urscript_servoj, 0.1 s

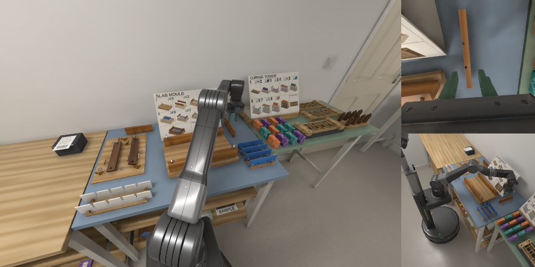R joints 32 66 26 0 88 -29, 649 -442 954, 0 0 -100, -4 -100 0, 38. Torso joints 437. Base. Camera -84 -25 1491, 75 -20 -62, -26 -97 0
servoj([0.5539, 1.1490, 0.4493, -0.0023, 1.5415, -0.5100])
rq_move(168)
set_torso([0.437])
set_base([0.000, 0.000, 0.0000])

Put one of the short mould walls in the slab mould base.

servoj([0.5534, 1.1713, 0.4940, -0.0023, 1.4741, -0.5097])
set_base([0.000, 0.000, -0.0003])
